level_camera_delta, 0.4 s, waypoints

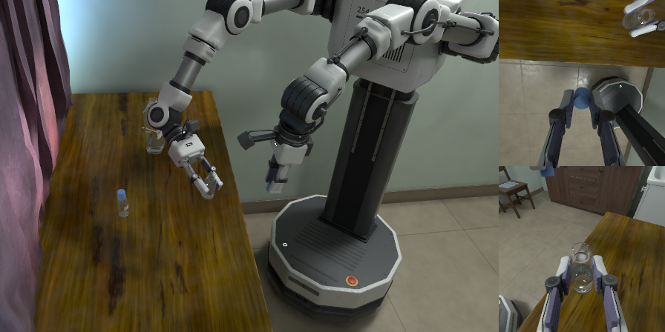R -40 705 818, 59 40 -71, -76 -3 -65, 27. L 101 616 741, -15 99 9, -22 -12 97, 22. Camera 906, 5 61 79, 100 -8 0

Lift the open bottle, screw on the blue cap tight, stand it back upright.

R587498451502480500495 L500500500500500500494
